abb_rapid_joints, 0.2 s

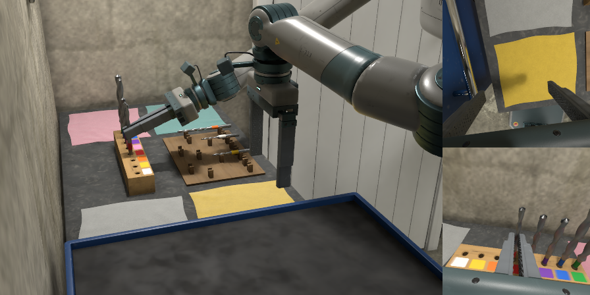R joints 48 19 -72 78 -13 -42 75, 832 -33 905, 90 23 -37, 25 -97 0, 9. L joints 54 47 -60 115 69 -101 74, 531 263 954, 0 0 -100, 25 -97 0, 128. Torso joints 816. Camera 656 1120 1378, -4 -91 -41, -100 4 -1
T_ROB_R: MoveAbsJ [48.1,19.3,-72.3,78.5,-13.0,-42.2,74.7], vmax, fine, tool0;
T_ROB_R: g_MoveTo 8.7;
T_ROB_L: MoveAbsJ [53.8,47.1,-60.0,115.3,68.8,-101.2,74.0], vmax, fine, tool0;
T_ROB_L: g_MoveTo 128.0;
Set_torso [816.1];

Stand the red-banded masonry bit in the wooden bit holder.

T_ROB_R: MoveAbsJ [47.5,18.9,-72.0,77.4,-14.0,-41.3,75.2], vmax, fine, tool0;
T_ROB_R: g_MoveTo 0.1;
